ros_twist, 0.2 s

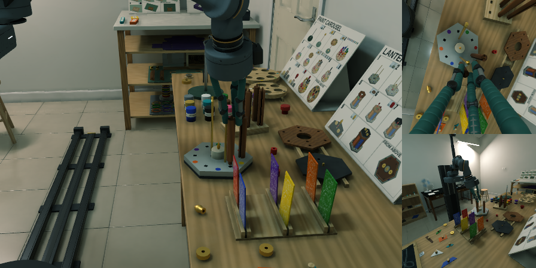R 731 -153 978, 14 28 -95, 42 85 31, 22. Base. Camera 564 -1033 1360, 9 90 -43, 100 -10 0

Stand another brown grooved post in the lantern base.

twist: {linear: {x: 0.007, y: 0.015, z: -0.003}, angular: {x: -0.14, y: 0.06, z: 0.19}}
gripper: {position: 0.018}
cmd_vel: {linear: {x: 0.000, y: 0.000}, angular: {z: 0.00}}
